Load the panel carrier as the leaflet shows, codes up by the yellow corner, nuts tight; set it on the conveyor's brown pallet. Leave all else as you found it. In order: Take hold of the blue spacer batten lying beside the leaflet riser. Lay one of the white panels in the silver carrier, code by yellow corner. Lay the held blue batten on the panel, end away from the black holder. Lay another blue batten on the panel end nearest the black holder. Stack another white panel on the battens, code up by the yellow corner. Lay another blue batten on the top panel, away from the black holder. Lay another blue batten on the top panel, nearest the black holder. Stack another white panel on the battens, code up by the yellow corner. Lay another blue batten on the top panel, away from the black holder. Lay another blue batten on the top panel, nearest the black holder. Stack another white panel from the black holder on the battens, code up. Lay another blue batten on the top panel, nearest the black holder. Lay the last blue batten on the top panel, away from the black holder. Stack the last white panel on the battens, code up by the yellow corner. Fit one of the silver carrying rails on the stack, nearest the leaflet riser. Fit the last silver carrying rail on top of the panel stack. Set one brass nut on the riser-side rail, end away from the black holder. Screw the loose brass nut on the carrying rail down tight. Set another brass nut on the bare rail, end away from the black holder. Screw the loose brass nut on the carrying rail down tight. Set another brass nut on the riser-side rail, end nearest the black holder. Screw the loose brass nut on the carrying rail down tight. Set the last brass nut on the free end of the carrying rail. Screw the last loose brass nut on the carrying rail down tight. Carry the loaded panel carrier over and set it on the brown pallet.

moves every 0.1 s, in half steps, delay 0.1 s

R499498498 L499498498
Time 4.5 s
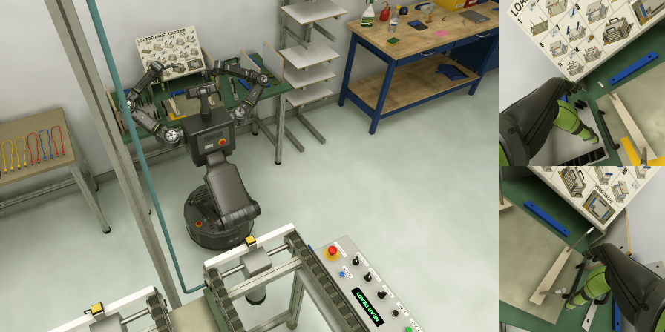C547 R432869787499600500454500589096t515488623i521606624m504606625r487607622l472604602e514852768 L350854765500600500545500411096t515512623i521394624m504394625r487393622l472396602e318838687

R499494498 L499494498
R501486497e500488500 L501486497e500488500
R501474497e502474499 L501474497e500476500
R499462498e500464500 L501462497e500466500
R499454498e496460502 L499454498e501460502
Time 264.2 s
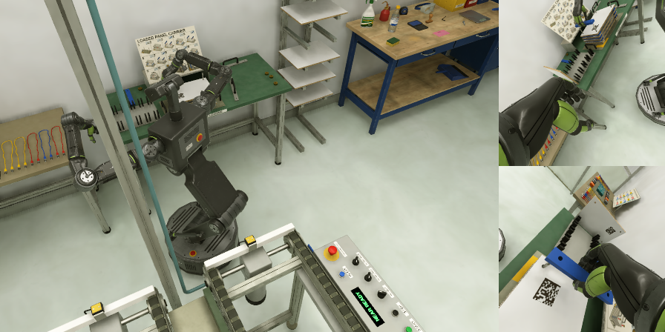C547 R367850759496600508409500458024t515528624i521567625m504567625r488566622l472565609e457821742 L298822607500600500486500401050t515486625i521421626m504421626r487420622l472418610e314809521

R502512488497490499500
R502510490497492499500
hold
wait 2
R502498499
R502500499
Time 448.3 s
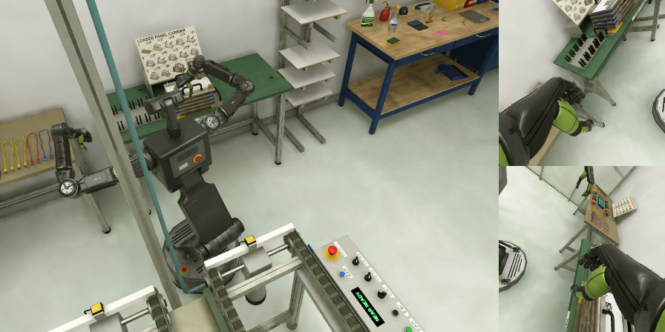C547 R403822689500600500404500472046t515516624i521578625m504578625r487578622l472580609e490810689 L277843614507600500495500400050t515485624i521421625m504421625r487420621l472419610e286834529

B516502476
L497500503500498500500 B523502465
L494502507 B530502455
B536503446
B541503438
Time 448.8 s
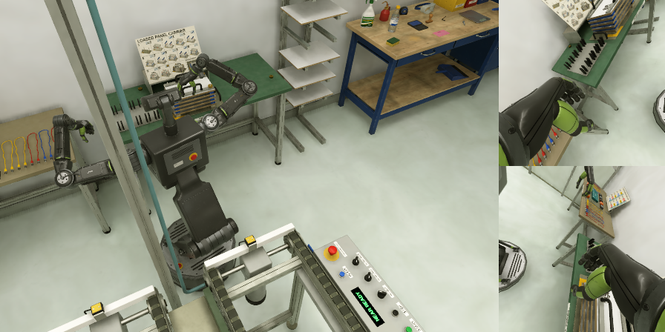C547 R408822697500600501401500484046t515516624i521578625m504578625r487578622l472580609e495810686 L274843638507600499483500401050t515485624i521421625m504421625r487420621l472419610e270834557

B545503430
B548503426
B550503424
B551503422
B550503423
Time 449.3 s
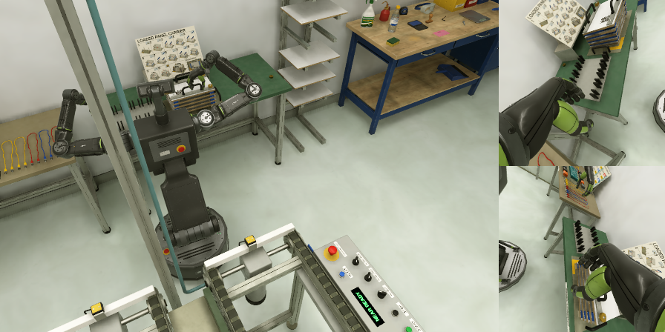C547 R422822712500600501401500512046t515516624i521578625m504578625r487578622l472580609e503810678 L277843692506600497457500410050t515485624i521421625m504421625r487420621l472419610e251834616

B548503425
B546502429
B543502435
B538503442
B532503451
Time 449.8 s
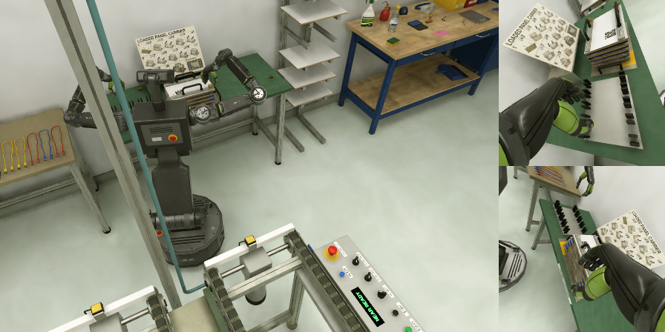C547 R440822723500600500407500538046t515516624i521578625m504578625r487578622l472580609e509810668 L295843742505600495435500424050t515485624i521421625m504421625r487420621l472419610e249834673

B526502460
B519502471
B511501482
hold
hold
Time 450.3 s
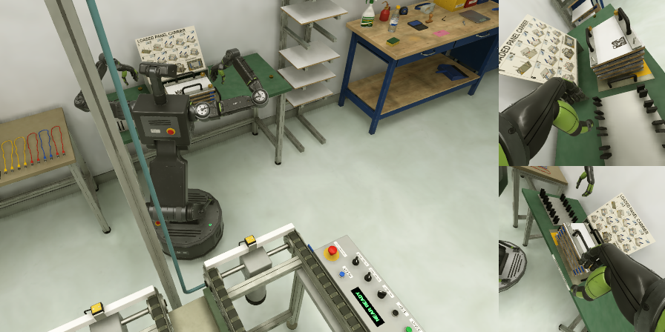C547 R448822727500600500412500548046t515516624i521578625m504578625r487578622l472580609e510810664 L306843762505600495426500432050t515485624i521421625m504421625r487420621l472419610e252834694

hold
hold
hold
L501500502
hold
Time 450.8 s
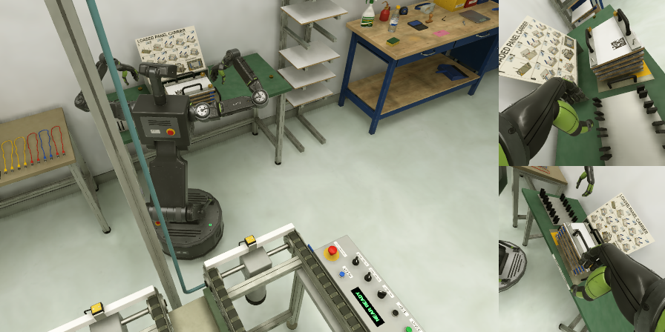C547 R448822726500600500412500548046t515516624i521578625m504578625r487578622l472580609e510810665 L306843761505600495426500432050t515485624i521421625m504421625r487420621l472419610e252834694

hold
L500500500
L499514529499492498500
L498530557497484497500
L488544572497476497500
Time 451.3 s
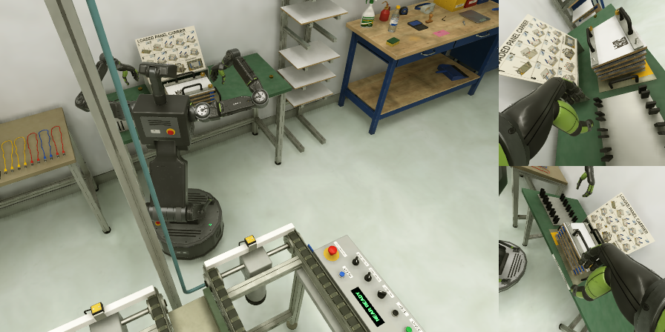C547 R448822726500600500412500548046t515516624i521578625m504578625r487578622l472580609e510810665 L306845766506600494429500429050t515485624i521421625m504421625r487420621l472419610e254836698

L479554576497470497500
L473558576498468494500
L473558576498468494500
L473556576498466496500
L474558578500466496500
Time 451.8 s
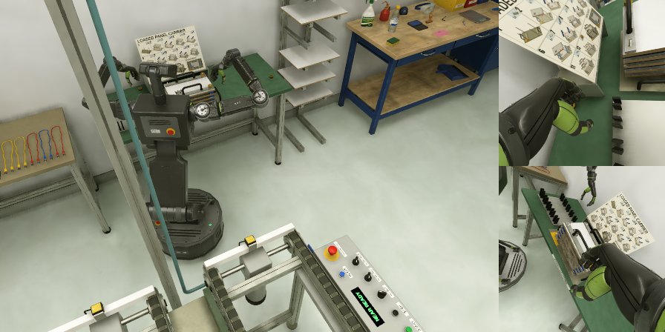C547 R448822726500600500412500548046t515516624i521578625m504578625r487578622l472580609e510810665 L301861787512599492451499413050t515485624i521421625m504421625r487420621l472419610e260842705

L474558578500466496500
L473560576500466494500
L474558573500468494500
L476556568500470496500
L482552551501476497500
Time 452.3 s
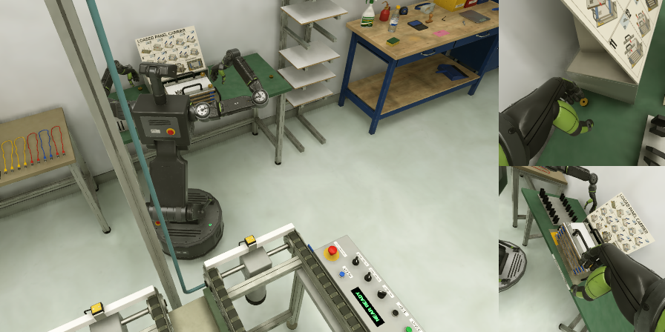C547 R448822726500600500412500548046t515516624i521578625m504578625r487578622l472580609e510810665 L294877808520598495480499402050t515485624i521421625m504421625r487420621l472419610e270846715

L487544531502486499500
L493526514503492501500
hold
hold
hold
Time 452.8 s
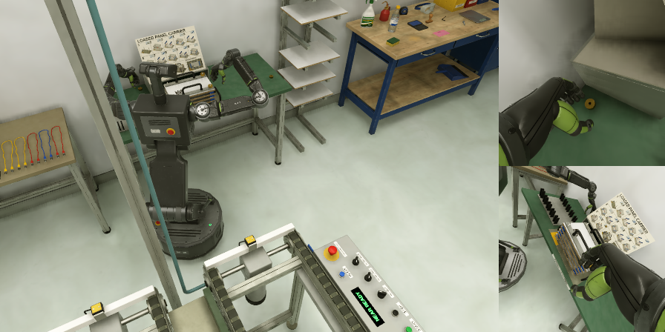C547 R448822726500600500412500548046t515516624i521578625m504578625r487578622l472580609e510810664 L292885814521598498490500401050t515485624i521421625m504421625r487420621l472419610e273848717

L509512518t500499500r500502500l500501500
L516526533t500494500i500503500m500502500
L517530530t500499500i500501500m500501500
L507528517t500493500i500504500m500503500
L502526506502500499500t500501500i500501500m500501500
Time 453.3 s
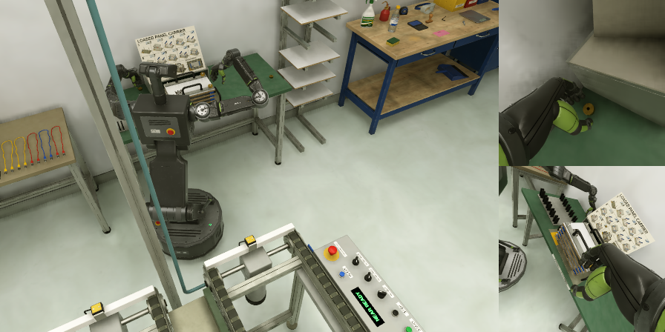C547 R448822726500600500412500548046t515516624i521578625m504578625r487578622l472580609e510810665 L295891820521598497490500401045t515483624i521422625m504422625r488422621l472420610e281849722

L499526498
L498528496i500499500
L499526498t500502500
L499516498
hold
